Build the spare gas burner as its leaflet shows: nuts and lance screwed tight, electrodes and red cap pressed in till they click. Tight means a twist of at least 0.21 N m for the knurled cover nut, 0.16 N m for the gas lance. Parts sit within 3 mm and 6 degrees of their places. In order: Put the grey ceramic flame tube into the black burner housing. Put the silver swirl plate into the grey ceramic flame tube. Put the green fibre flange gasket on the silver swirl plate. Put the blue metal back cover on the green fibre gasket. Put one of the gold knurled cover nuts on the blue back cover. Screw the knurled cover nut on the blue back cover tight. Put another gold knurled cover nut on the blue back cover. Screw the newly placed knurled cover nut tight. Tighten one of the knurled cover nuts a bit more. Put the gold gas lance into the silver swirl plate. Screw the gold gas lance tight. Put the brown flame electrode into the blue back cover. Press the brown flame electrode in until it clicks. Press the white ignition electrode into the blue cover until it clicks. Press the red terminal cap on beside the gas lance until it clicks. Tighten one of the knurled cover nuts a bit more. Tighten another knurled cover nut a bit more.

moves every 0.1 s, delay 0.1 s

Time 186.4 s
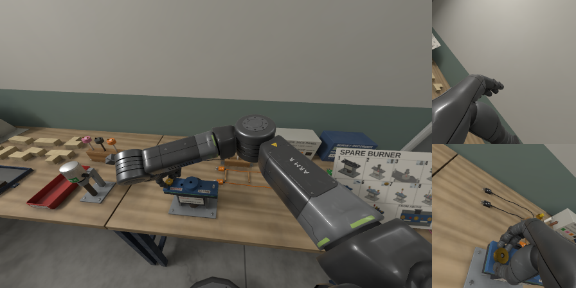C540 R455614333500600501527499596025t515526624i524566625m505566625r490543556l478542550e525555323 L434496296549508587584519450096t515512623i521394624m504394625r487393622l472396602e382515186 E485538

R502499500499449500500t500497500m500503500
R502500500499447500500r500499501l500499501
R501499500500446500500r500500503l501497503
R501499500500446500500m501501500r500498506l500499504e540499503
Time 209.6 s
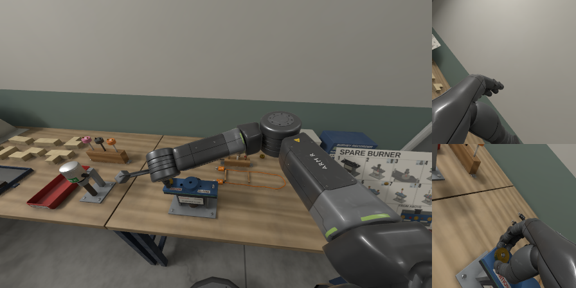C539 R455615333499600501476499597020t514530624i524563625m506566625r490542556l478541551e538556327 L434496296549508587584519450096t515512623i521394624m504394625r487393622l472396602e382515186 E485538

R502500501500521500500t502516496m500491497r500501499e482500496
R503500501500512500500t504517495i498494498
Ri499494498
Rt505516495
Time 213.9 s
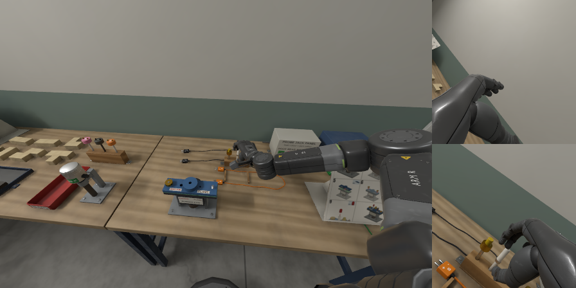C539 R531622381484588545485452587040t514519624i524575625m507575625r490540566l479540559e606556309 L434497296549508587584519450096t515512623i521394624m504394625r487393622l472396602e381516186 E485538

R544513531486498494500e510494491
R544513530484498494500e503493497
R543516529484498493500i500497500e495491505
R535512527486498495500i500499500
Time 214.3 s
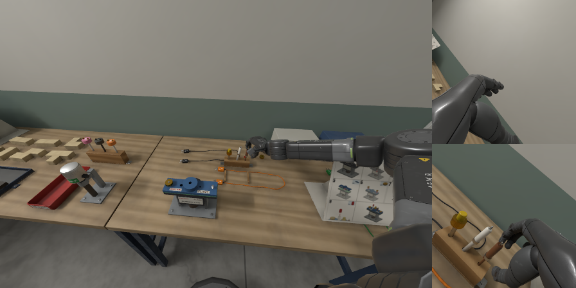C539 R550628393491596525479473594040t514519624i524575625m507575625r490540566l479540559e607552307 L433496296549508587584520450096t515512623i521394624m504394625r487393622l472396602e380516186 E485538

R525509519490499496500
R519504515493499497500
R518507511493499497500e482487512
R518507513493500497500e484496511
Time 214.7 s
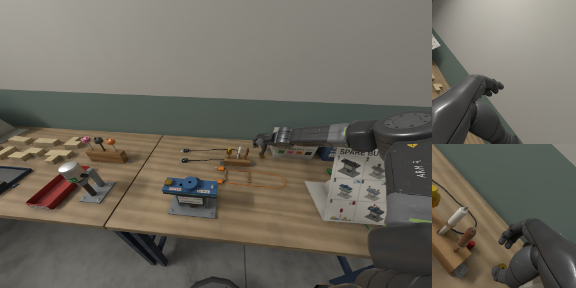C540 R559631399495599513476486596040t514519624i524574625m507575625r490540566l479540559e600545312 L434496296549508587584519450096t515512623i521394624m504394625r487393622l472396602e381516186 E485538

R519512514493500497500e490511509
R519518515492499497500e495529506
R519520514492498498500e496537505
R514520508494499499500
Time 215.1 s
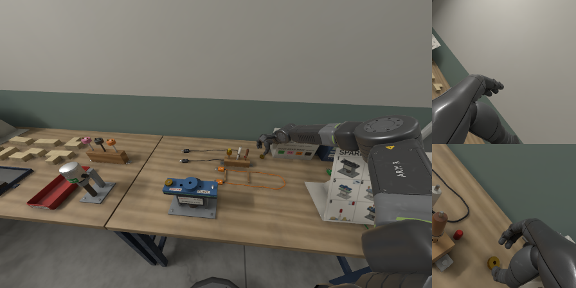C540 R568638405499600502475498597040t514519624i524574625m507575625r490540566l479540559e597555315 L433496296549508587584519450096t515512623i521394624m504394625r487393622l472396602e381516186 E485538

R507516504498499499500
R501509501
R499502500
hold
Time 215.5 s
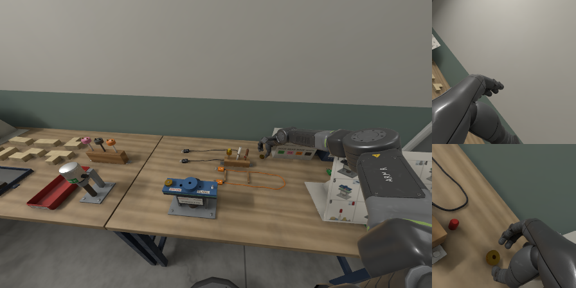C540 R570643406499600500474500597040t514519624i524574625m507575625r490540566l479540559e595560316 L434496296549508587584519450096t515512623i521394624m504394625r487393622l472396602e381516186 E485538

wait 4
R499499500
hold
hold
R500500500
R499506500
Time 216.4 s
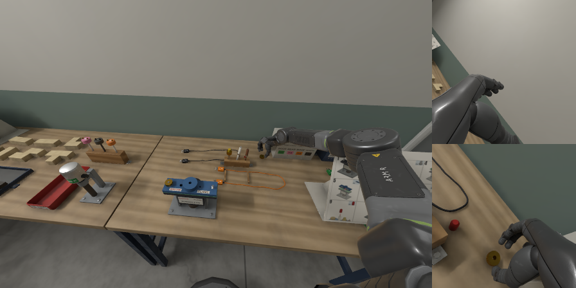C539 R569643406499600500474500597040t514519624i524574625m507575625r490540566l479540559e595560316 L433496296549508587584519450096t515512623i521394624m504394625r487393622l472396602e381516186 E485538

R498512499500501499500
R498515499
R499513500
R500509500
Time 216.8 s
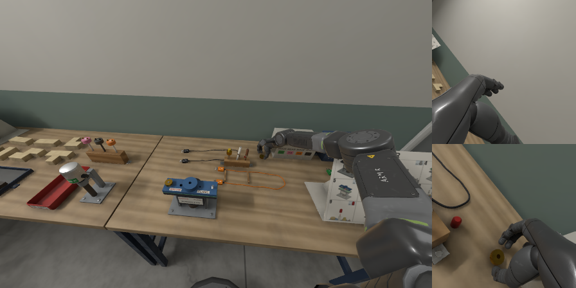C539 R569647406500600500475500597040t514519624i524574625m507575625r490540566l479540559e594562317 L433496296549508587584519450096t515512623i521394624m504394625r487393622l472396602e381516186 E485538

hold
hold
Rt501502500i500498500m500498500
Rt501505500i500496500m500496500
hold
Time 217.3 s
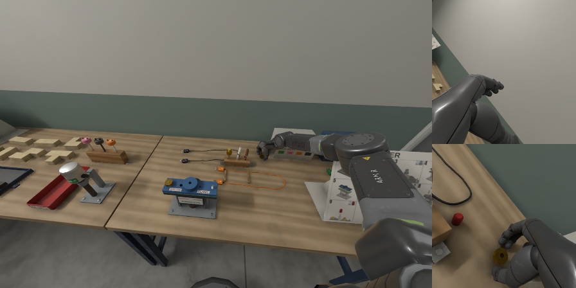C539 R569650406500600500475500597039t515520624i524573625m507574625r490540566l479540559e593564317 L434496296549508587584519450096t515512623i521394624m504394625r487393622l472396602e381516186 E485538

Rt500504500i500496500m500496500
Rt500504500i500496500m500496500
Rm500496500
Rt500504500i500496500m500496500
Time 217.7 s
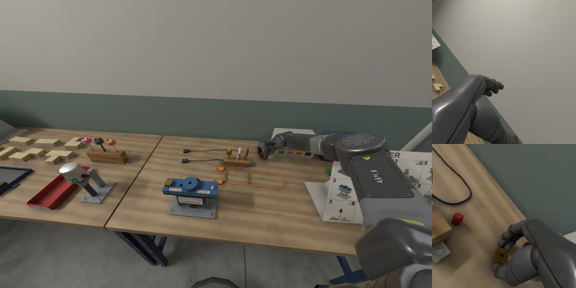C539 R569650406500600500475500597028t515525624i524568625m507569625r490540566l479540559e593564317 L434496296549508587584519450096t515512623i521394624m504394625r487393622l472396602e381516186 E485538

Rt500504500i500496500m500496500
Rt500504500m500496500
Rt500499500i500501500m500498500
Rt500505498i499499499
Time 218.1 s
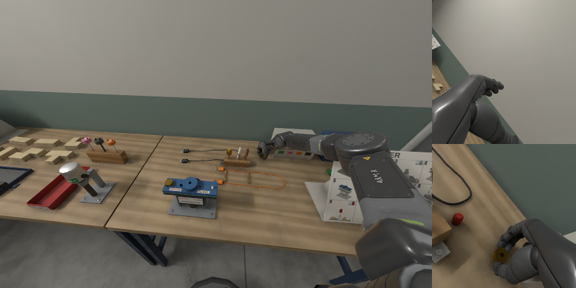C539 R569650406500600500475500597023t515527625i524565625m507565625r490540566l479540559e593564317 L434496296549508587584519450096t515512623i521394624m504394625r487393622l472396602e381516186 E485538

Rt501511497i499496499m499497498r500500497l500500498
Rt501514497i499494499m499496498
Rt501509498i499495499r500500497l501500497
Rr500500497
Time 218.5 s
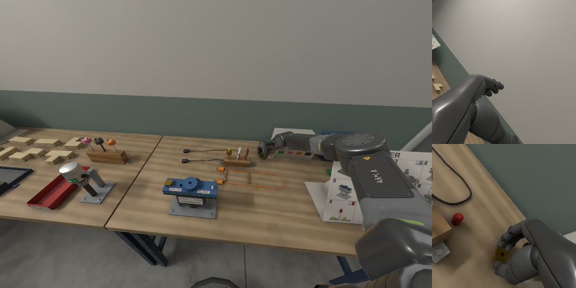C539 R569650406500600500475500597022t515529624i524566625m506565625r490540564l479540558e593564317 L434496296549508587584519450096t515512623i521394624m504394625r487393622l472396602e381516186 E485538

Rt500509498r500500497l501501498
Rr500500497l500500498
R499498500r500500497l500500498
R499491500500499500500i500495499l500500498
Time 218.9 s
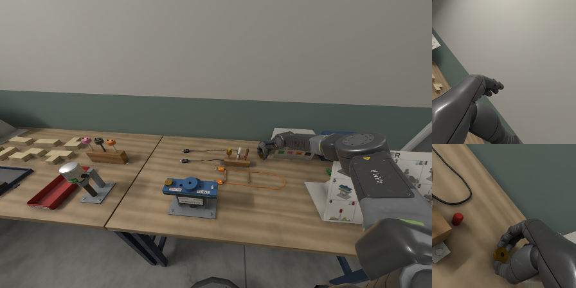C539 R569650406500600500475500597022t515529624i523565625m506565625r490540561l479540555e593564317 L433496296549508587584519450096t515512623i521394624m504394625r487393622l472396602e381516186 E485538

R499481500500497500500t501511497i500494498m500494498r500501497l500501498
R499466499500495500500l500501498
R497454497500492500500t501512497e514478492
R493447492500489500500i499494499r500501499l500501499e516476491
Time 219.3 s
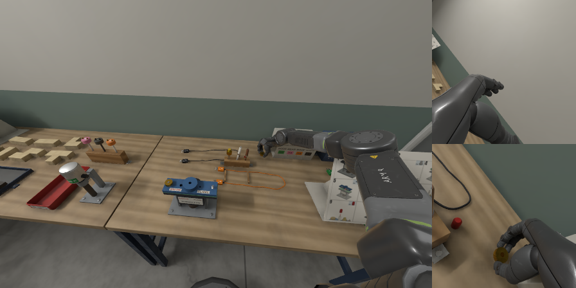C540 R569640406500600500470500595021t515529624i524565625m506565625r490541557l479541552e597558315 L434496296549508587584519450096t515512623i521394624m504394625r487393622l472396602e381516186 E485538

R489447488500487500500t501514496i499493499m500494498l500501499e516477489
R483452482499485500500r499501499e516481487
R477457477499483501500r499501499e514484487
R472469471499482500500r499502499
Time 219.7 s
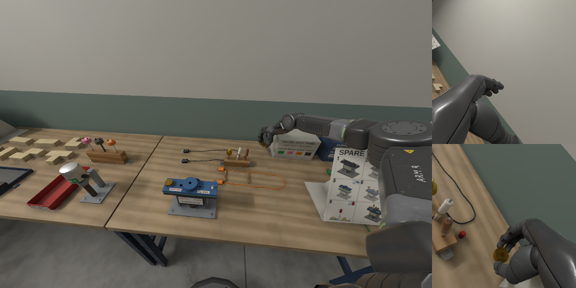C539 R564622401501600500454500589021t514529624i524565625m506565625r490541557l478542551e602551311 L433496296549508587584519450096t515512623i521394624m504394625r487393622l472396602e380516186 E485538

R469478467500481500500
R465486464500481500500
R464491464499481501500
R464493463499481501500e504495495
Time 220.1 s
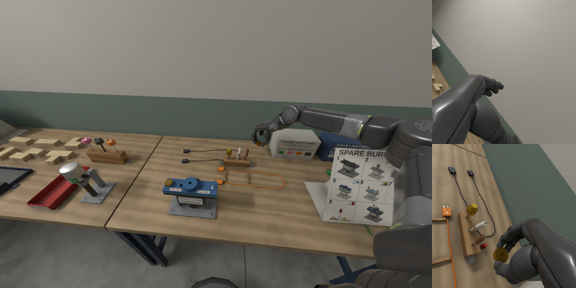C539 R550611386501600500430500571021t514529624i524565625m506565625r490543556l478542551e608547306 L433497296549508587584519450096t515512623i521394624m504394625r487393622l472396602e380516186 E485538

R464494463499482500500
R464493463500481500500
R464493463499481500500t503513497
R464494463499481500500
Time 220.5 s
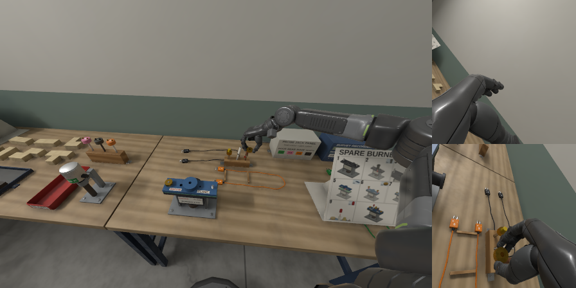C539 R535608370501600500413500549021t514529624i524565625m506565625r490543556l478542551e609546305 L434496296549508587584519450096t515512623i521394624m504394625r487393622l472396602e381516186 E485538

R464494463499482500500
R464493464500482501500e491494507
R464493464500481501500
R465493464500481500500
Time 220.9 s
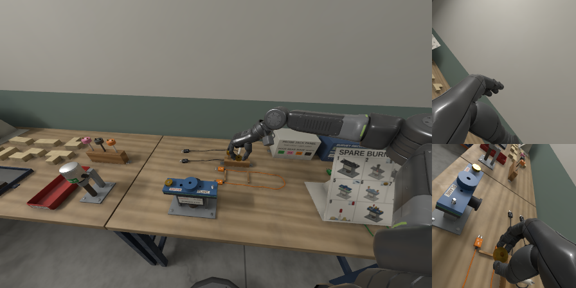C539 R520606355500600500403500524021t516529624i524565626m506564625r490543556l478542551e605544308 L434496296549508587584519450096t515512623i521394624m504394625r487393622l472396602e381516186 E485538

R465494463499481500500t501513496i498492497
R465495464499481500500
R467499466499482500500e480497514
R470505469500482500500e479498514
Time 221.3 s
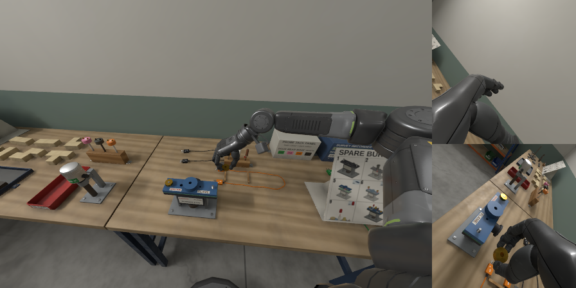C539 R506604340501600500400501497021t515529624i524565625m506564625r490543556l478542551e598543313 L433497296549508587584519450096t515512623i521394624m504394625r487393622l472396602e381516186 E485538

R474510474500483500500e479503514
R483514483500488501500e486507510
R493515492499493501500
R499510498
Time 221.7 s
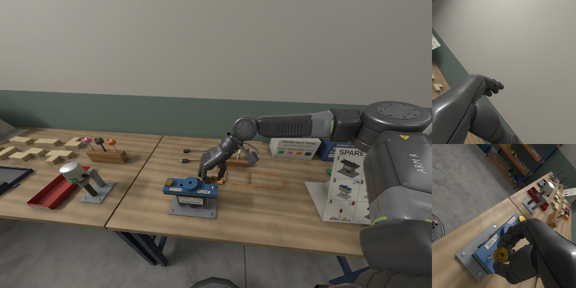C539 R497609330500600500403501476021t515529624i523565625m506564625r490543556l478542551e592545318 L434497296549508587584519450096t515512623i521394624m504394625r487393622l472396602e381516186 E485538

R501503500500499500500
hold
hold
hold
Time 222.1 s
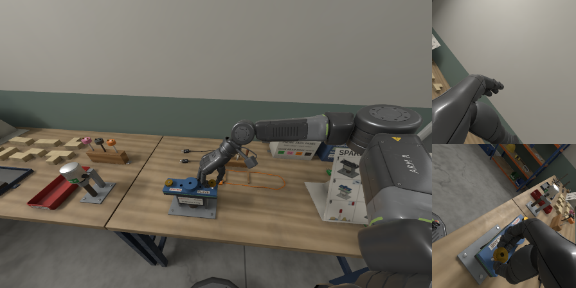C539 R497610330500600500403501474021t515529624i523565625m506564625r490543556l478542551e591546318 L433497296549508587584519450096t515512623i521394624m504394625r487393622l472396602e381516186 E485538

R501501501499500500500
R501502501498500500500
R502503501498500500500t500513496
R501504501
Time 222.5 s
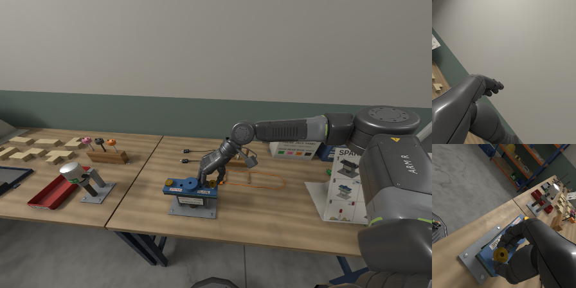C539 R497611330501600498403500474021t515529624i523565625m506564625r490543556l478542551e591547318 L433497296549508587584519450096t515512623i521394624m504394625r487393622l472396602e381516186 E485538

R501505501499500500500
R501505500
R500505500
R500505500
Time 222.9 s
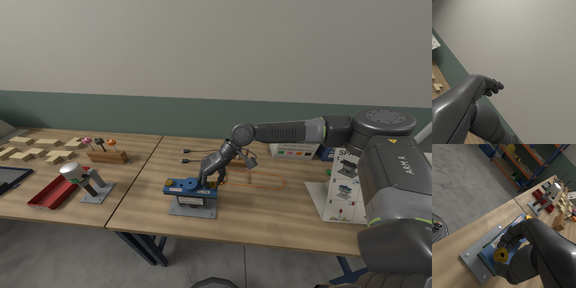C539 R497614330501600497403500474021t514529624i523564625m506564625r490543556l478542551e591548318 L433497296549508587584519450096t515512623i521394624m504394625r487393622l472396602e381516186 E485538

R500505500
R500504500
R500505500
R500499501
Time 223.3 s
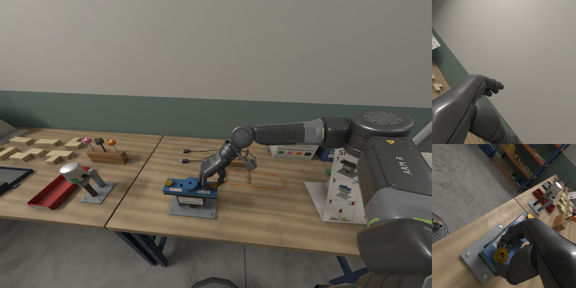C539 R497615330500600498403500474021t514528624i523564625m506564624r490543556l478542551e591549319 L433497296549508587584519450096t515512623i521394624m504394625r487393622l472396602e381516186 E485538

hold
hold
hold
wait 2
R500500500500511500500
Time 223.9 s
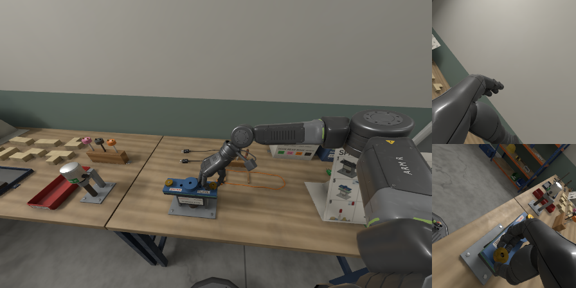C539 R497615330501600497403500474021t514528624i523564625m506564624r490543556l478542551e591549319 L433497296549508587584519450096t515512623i521394624m504394625r487393622l472396602e381516186 E485538

R501500500500522500500
R501500501500527500500t502515497i499494499e506475493
R501500501500528500500
R500500500500528500500e494471496
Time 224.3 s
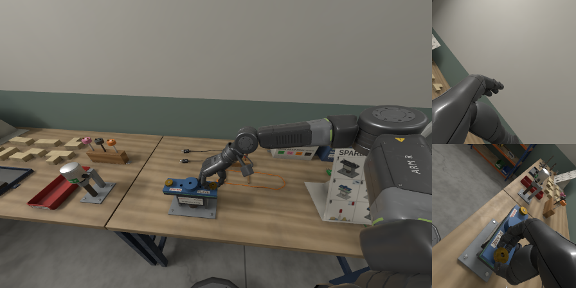C539 R497615330500600497400500499021t514528624i524564625m506564625r490543556l478542551e593544317 L433497296549508587584519450096t515512623i521394624m504394625r487393622l472396602e381516186 E485538

R500500500500527500500
R500500500500528500500
R500501500499529500500
R500501500499530500500t504514496i499493498
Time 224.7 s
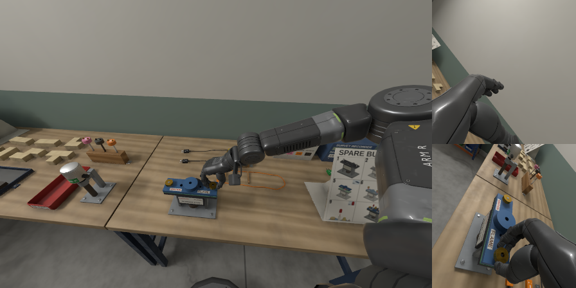C539 R497615330499600498410500543021t513529624i524564625m506564625r490543556l478542551e592536316 L433497296549508587584519450096t515512623i521394624m504394625r487393622l472396602e381516186 E485538

R500500500500535500500e491509508
R500500500500543500500
R500500500500548500500
R499500500500550500500e455503519
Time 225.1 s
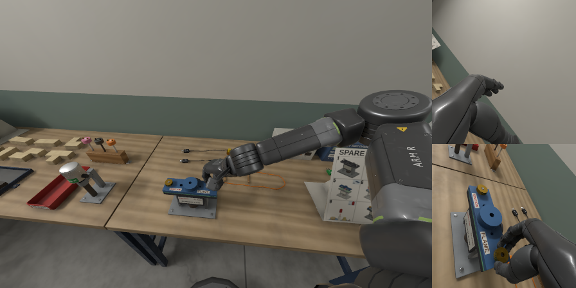C539 R497614329498600498438500578020t514529624i524565625m506565625r490543556l478542551e588539318 L433496296549508587584519450096t515512623i521394624m504394625r487393622l472396602e381516186 E485538

R499500500500551500500
R499500500500552499500e446503516
R499500500500545499500
R499500500500536499500
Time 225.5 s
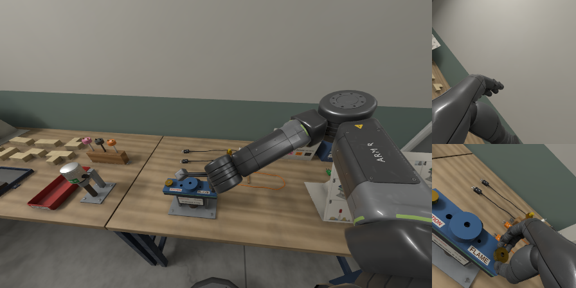C539 R497615330496600500504500600021t514529624i524564625m506565625r490543556l478542551e569541325 L433497296549508587584519450096t515512623i521394624m504394625r487393622l472396602e381516186 E485538

R500500500500522499500
R500500500
R500500500499503500500
R500500500499501500500
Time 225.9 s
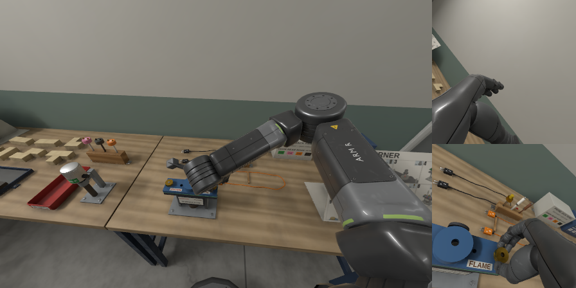C539 R497615329498600502538499593021t514529624i524564625m506565625r490543556l478542551e560543327 L433497296549508587584519450096t515512623i521394624m504394625r487393622l472396602e381516186 E485538

Rt504512497
R500500501499491499500t502505499i499497499m500497499e503495498
R500500501499479498500t500499500i500501500m500501500
R500500501499465498500
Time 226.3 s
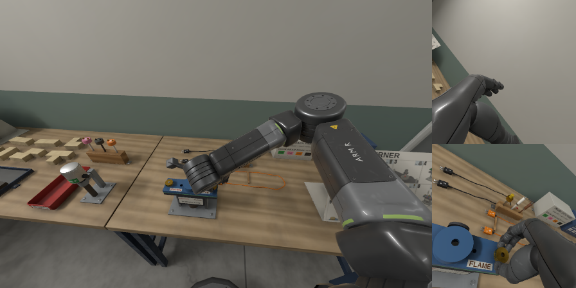C539 R497615330499600501531500595021t514528624i524565625m506565625r490543556l478542551e562541327 L433497296549508587584519450096t515512623i521394624m504394625r487393622l472396602e381516186 E485538

R500500501499454499500t500499500i500502500m500502500e543495491
R501500501500448500500t500498500i500502500m500502500
R502500500500446500500t499497500i500504500m500504500e552496482
R502500500500447500500t499497500m500503500
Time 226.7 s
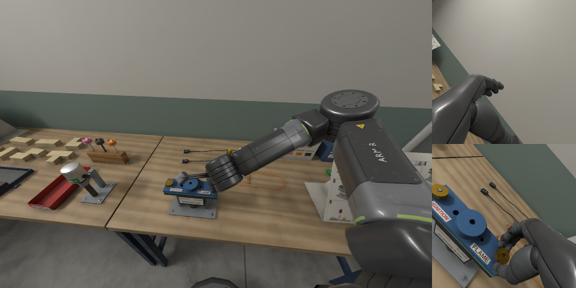C539 R497615330500600500466500594027t514526625i524567625m506568625r490543556l478542551e581540322 L433497296549508587584519450096t515512623i521394624m504394625r487393622l472396602e381516186 E485538

R502499500500449500500r500499502l500499501e535493482
R501499501500455501500t501499500r500498504l501498503e519485486
R500499502499464501500r501497505l501498506
R500499502499471500500r500499506l500499504
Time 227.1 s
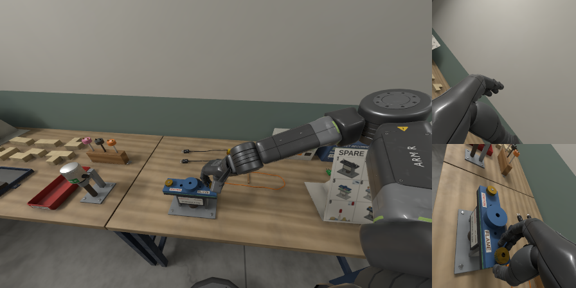C539 R497615329501600500414500550032t514523625i524570625m506570625r490541558l478540553e590535316 L433497296549508587584520450096t515512623i521394624m504394625r487393622l472396602e380516186 E485538

R500499501500474500500l500499502
R500499501500474501500m501500500r500500504l500500502e502504500
R500500501500473500500r500500502e510525503
R501500501500472500500r500500502e510539505
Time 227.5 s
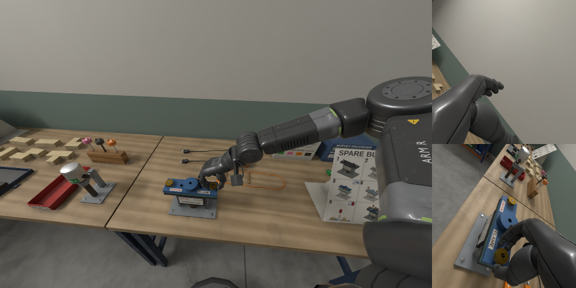C539 R497615330500600500402500519031t515524625i524570625m506570625r490540564l478539556e590533316 L433497296549508587584519450096t515512623i521394624m504394625r487393622l472396602e381516186 E485538

R501500500500471500500l501500502e505540506
R501499500500467500500r500500501
R500499500500460500500
R499500501500453500500
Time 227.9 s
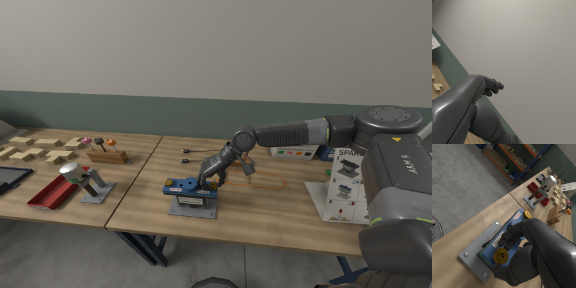C539 R497615330501600500403501477031t515524625i524570625m507570625r490540566l479539559e591547318 L433497296549508587584519450096t515512623i521394624m504394625r487393622l472396602e381516186 E485538

R499500501500448500500e464515517
R500500500500445500500e456507517
R500499500500445500500
R500499500500445500500e452503512
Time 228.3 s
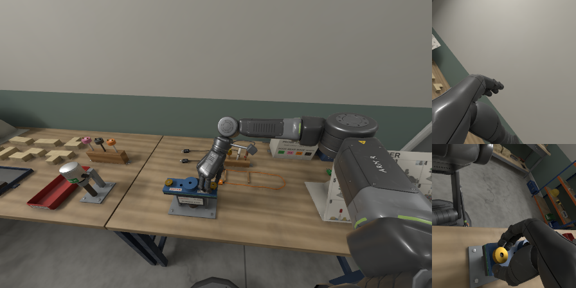C539 R497615330500600500442500419031t515524625i524570625m507570625r490540566l479539559e578554324 L434497296549508587584519450096t515512623i521394624m504394625r487393622l472396602e381516186 E485538

R501500500500445499500
R501500500501448499500t500505500i500497500m500496500e456496506
R501500500501457499500t500506500i500495500m500495500
R502499501501469499500
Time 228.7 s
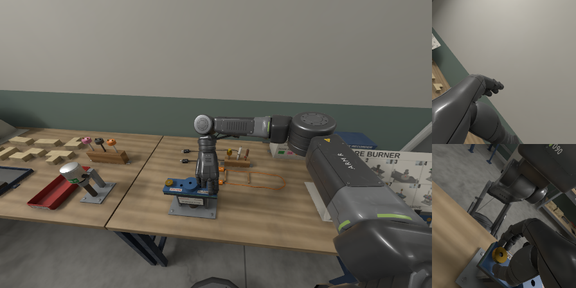C539 R497615329499600500523500403028t515526625i524568625m507568625r490540566l479539559e557554328 L433497296549508587584519450096t515512623i521394624m504394625r487393622l472396602e381516186 E485538

R502499501500484499500t500501500i499500500m499500500
Rt500507498i499498499m499498499r500500499l500500499
Rt501513496i499494498m500495498r500500497l500500497
R501500500501500500500t501516495i500492498m500494498
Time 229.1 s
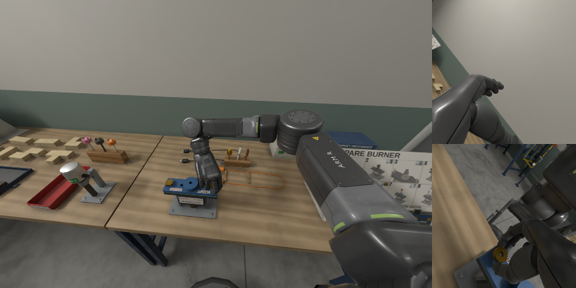C539 R497614330500600500543499410024t515528625i523567625m506566625r490540566l479539559e554554328 L434497296549508587584519450096t515512623i521394624m504394625r487393622l472396602e381516186 E485538

Rm500494498r500500497
Ri499492498m500493498r500500497l501501498
Rt501513496m500494498l501501498
Rt501511497i499494499m500495499r500500497l501501498
